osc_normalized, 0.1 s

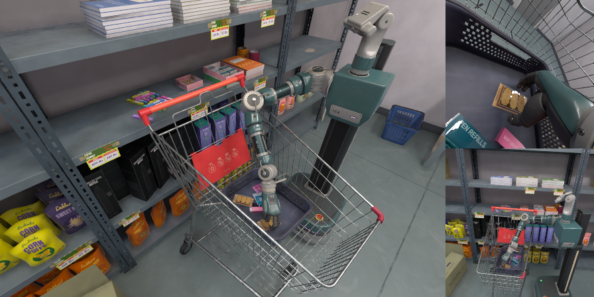R 567 -26 597, 15 -3 -99, 56 83 6, 62, tips 15 8 125, 24 85 126, 6 85 125, -10 40 66, -21 39 60. Camera 1111 200 1495, -55 -52 -65, -68 73 -1

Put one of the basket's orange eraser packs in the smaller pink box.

[-0.001, 0.002, -0.014, 0.000, 0.000, 0.000, -0.30, 0.000, 0.000, 0.000, 0.000, 0.000, 0.000, 0.000, 0.000, 0.000, 0.000, 0.000, 0.000, 0.000, 0.000, 0.000]
